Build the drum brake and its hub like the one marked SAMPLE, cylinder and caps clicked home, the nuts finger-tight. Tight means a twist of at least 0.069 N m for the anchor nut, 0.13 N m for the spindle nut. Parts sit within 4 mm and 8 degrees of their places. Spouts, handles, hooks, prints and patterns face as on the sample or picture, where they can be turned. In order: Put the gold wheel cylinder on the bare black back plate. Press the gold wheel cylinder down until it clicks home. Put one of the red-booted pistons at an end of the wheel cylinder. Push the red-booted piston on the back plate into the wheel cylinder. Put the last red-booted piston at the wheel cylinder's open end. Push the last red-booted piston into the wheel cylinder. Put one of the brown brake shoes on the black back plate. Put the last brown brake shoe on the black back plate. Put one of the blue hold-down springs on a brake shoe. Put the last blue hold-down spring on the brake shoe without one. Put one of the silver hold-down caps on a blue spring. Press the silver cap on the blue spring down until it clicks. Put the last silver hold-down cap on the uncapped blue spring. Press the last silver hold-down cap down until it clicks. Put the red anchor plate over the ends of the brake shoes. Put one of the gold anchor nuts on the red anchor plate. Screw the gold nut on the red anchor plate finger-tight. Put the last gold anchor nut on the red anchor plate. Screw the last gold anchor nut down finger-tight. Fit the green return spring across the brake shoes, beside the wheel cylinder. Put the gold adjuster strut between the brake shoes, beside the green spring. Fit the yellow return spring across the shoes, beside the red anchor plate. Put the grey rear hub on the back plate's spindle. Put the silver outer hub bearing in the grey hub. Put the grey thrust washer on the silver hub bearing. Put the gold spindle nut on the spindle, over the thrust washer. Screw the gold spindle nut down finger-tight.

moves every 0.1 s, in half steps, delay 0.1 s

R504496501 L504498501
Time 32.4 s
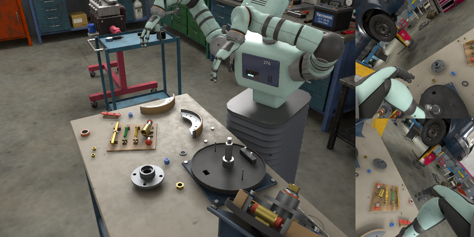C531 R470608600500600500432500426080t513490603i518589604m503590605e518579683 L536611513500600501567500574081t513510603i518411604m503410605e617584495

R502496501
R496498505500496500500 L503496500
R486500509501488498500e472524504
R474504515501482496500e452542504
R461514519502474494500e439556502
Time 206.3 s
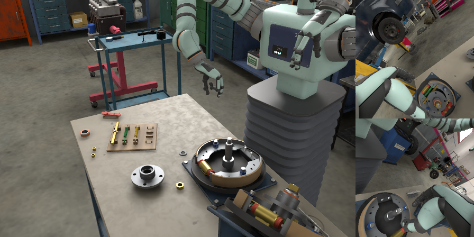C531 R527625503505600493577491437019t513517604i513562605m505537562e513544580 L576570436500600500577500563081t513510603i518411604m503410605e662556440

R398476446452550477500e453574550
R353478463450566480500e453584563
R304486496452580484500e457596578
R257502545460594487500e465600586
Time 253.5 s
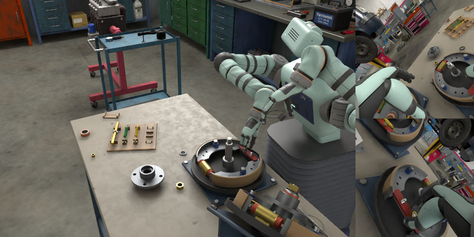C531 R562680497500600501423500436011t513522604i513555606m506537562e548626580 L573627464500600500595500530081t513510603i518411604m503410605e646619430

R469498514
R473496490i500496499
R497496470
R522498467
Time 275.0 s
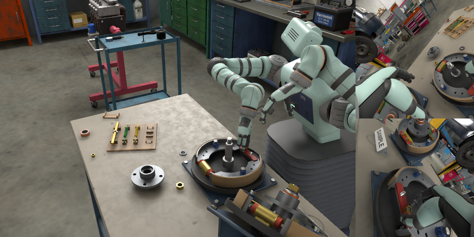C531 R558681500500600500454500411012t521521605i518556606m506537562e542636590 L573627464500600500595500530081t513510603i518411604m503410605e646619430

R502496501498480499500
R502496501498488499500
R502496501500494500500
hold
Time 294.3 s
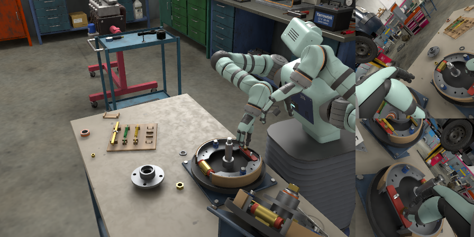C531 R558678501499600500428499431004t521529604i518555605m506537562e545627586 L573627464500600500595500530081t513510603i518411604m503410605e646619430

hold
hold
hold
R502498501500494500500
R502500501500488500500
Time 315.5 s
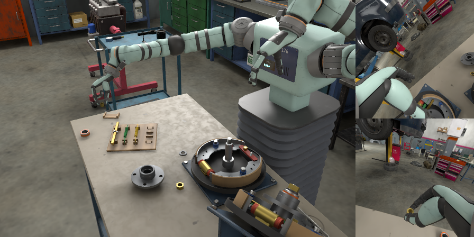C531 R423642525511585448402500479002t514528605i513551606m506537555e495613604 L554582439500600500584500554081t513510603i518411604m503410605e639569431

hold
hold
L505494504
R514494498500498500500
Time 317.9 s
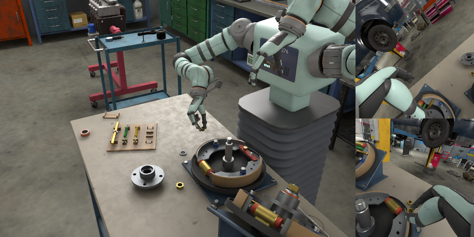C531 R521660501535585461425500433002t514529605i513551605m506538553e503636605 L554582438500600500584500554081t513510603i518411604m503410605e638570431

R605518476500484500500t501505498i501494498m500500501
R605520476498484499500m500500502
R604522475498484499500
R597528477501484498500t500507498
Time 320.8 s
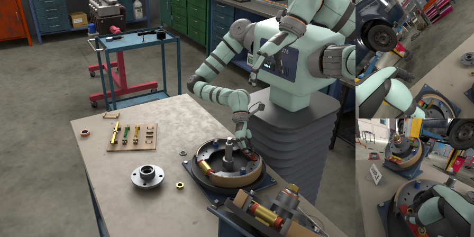C531 R563680491543585470442500418003t514528605i513550605m505538556e518654586 L554582438500600500584500554081t513510603i518411604m503410605e638570431

R502498501
hold
Rt500505498i500497499
Rt500502500i500499500
Rt500499500i500501500
Rt500499500i500501500
R500498503t500498500i500502500
Rt500498500i500503500
Rt500497500i500503500
Rt500496500m500500502
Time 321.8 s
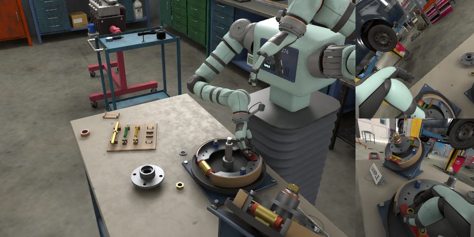C531 R563680491543585470442500418007t514525605i513553605m505538556e518654586 L554582438500600500584500554081t513510603i518411604m503410605e638570431

Rt500498499
Rt499499499
Rm500500502
R502496501506500509500t499500500
R504494501513500520500m500500502
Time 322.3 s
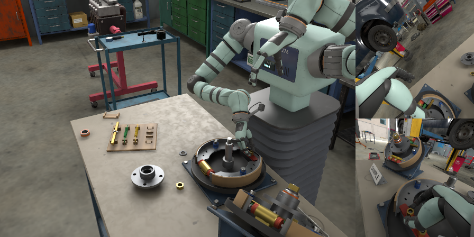C531 R563680491543585470442500418011t513523604i513555605m505537558e518654586 L554582438500600500584500554081t513510603i518411604m503410605e638570431

R506494499516500525500m500500502
R504494498518500526500i499501500
R504494501516500525500m500500502e506484452
R504494501516500525500
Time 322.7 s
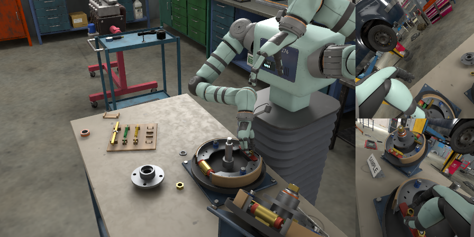C531 R563680491528594480442500418011t513523604i513555605m505537560e520652578 L554582438500600500584500554081t513510603i518411604m503410605e638570431

R503494500516500525500
R504494501518500523500m500499501
R507496500518500523500
R506496502516498522500
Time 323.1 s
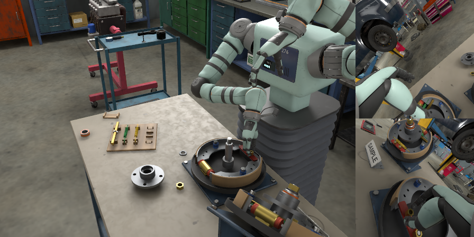C531 R563679490513599491442500418011t513523604i513556605m505537562e523650568 L554582438500600500584500554081t513510603i518411604m503410605e638570431

R499498514509500514500
R494498525
R485496506
R483496480
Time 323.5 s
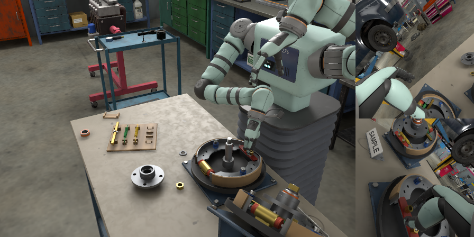C531 R563679493500600500442500418011t513523604i513556605m505536562e525650565 L555582438500600500584500554081t513510603i518411604m503410605e638570431

R503498470e506484475
R528498476
R536496499
R528498523t504505500
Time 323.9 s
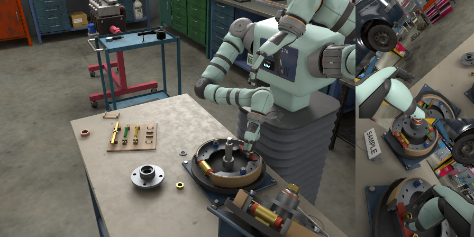C531 R563679488500600500442500418014t510519605i513556605m505536562e526648561 L554582438500600500584500554081t513510603i518411604m503410605e638570431

R499498534t501502500
R472498531
R465498506i500498500
R476496482
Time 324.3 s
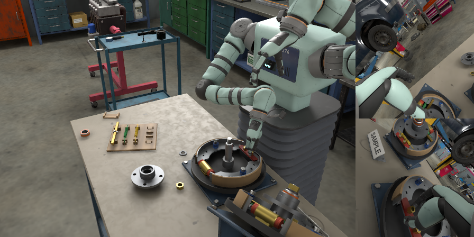C531 R564680493500600500442500418011t513523605i512559606m505536562e526650565 L555582438500600500584500554081t513510603i518411604m503410605e638570431

R503496470
R529498474e520492467
R537498500
R528498523t505505499
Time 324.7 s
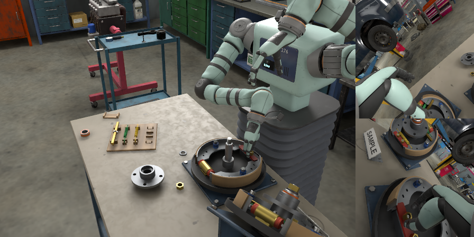C531 R563680488500600500442500418014t509519605i513556605m505536562e527648561 L554582438500600500584500554081t513510603i518411604m503410605e638570431

R498496533t502502500
R472496531
R465498506
R476498482
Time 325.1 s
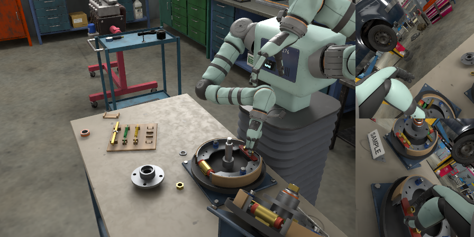C531 R564679493500600500442500418011t513523605i513558606m505536562e525650565 L555582438500600500584500554081t513510603i518411604m503410605e638570431

R504498471
R529498474
R536496499e518502483
R528496523
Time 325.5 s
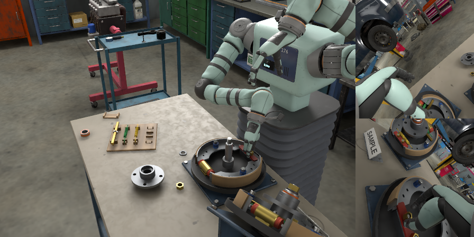C531 R562680489500600500442500418013t509520605i513556605m505536562e527649562 L554582438500600500584500554081t513510603i518411604m503410605e638570431

R499498534
R472498531
R464498508
R476498482
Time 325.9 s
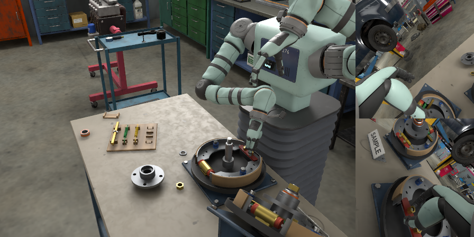C531 R564680493500600500442500418011t513523605i513558606m505536562e525650565 L555582438500600500584500554081t513510603i518411604m503410605e638570431

R503496470
R529496474
R536496499
R528498523e508508503
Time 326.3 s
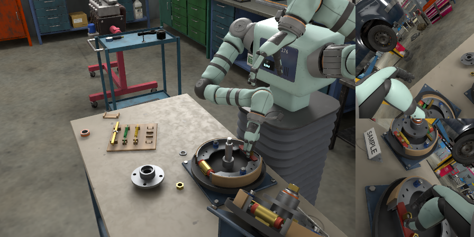C531 R563680488500600500442500418014t510519605i513556605m505536562e527649562 L554582438500600500584500554081t513510603i518411604m503410605e638570431

R499498534
R472498531
R465498506
R476498482
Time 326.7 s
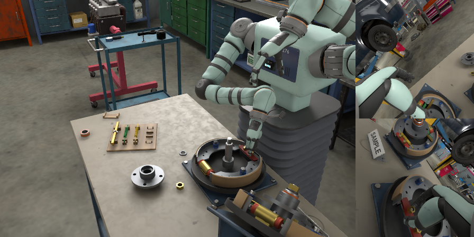C531 R564680493500600500442500418011t513523605i513558606m505536562e525650565 L555582438500600500584500554081t513510603i518411604m503410605e638570431

R503498470
R529496474
R536496499
R528496523
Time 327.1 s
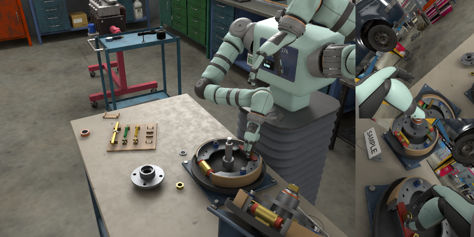C531 R562680489500600500442500418014t509519605i513556605m505536562e527648562 L554582438500600500584500554081t513510603i518411604m503410605e638570431

R499498534e487504520
R472498531
R465498506
R476498482
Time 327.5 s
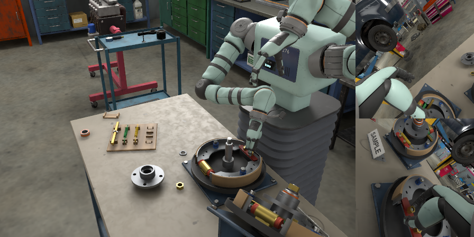C531 R564680493500600500442499418011t513523605i513558606m505536562e525650565 L555582438500600500584500554081t513510603i518411604m503410605e638569431

R504498471
R529496474
R536496499
R526496522t503504499
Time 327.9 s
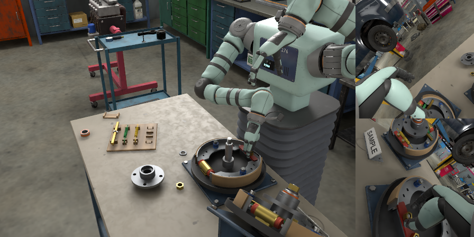C531 R563680488500600500442500418014t510519605i513556605m505536562e527648562 L554582438500600500584500554081t513510603i518411604m503410605e639570431

R499498534
R473498532e471496526
R465498506
R474498481
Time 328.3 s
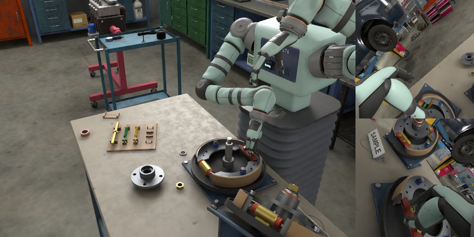C531 R564680493500600500442500418011t513523604i513559606m505536562e525650565 L555582438500600500584500554081t513510603i518411604m503410605e638570431

R503496470
R531496476
R537496500
R528498523
